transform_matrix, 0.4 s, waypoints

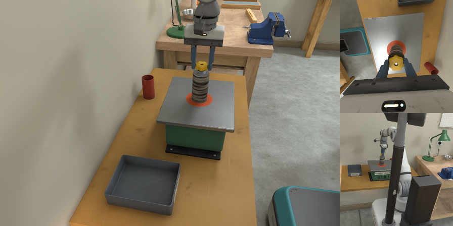R 700 0 278, 0 0 -100, 100 -3 0, 40. Camera 680 694 632, 14 -77 -62, -99 -17 -1
matrix: 0.034 0.999 -0.002 0.700 0.999 -0.034 0.000 0.000 0.000 -0.002 -1.000 0.278; gripper: 0.040

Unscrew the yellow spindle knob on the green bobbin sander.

matrix: -0.838 0.545 -0.002 0.700 0.545 0.838 0.004 0.000 0.004 0.002 -1.000 0.277; gripper: 0.032
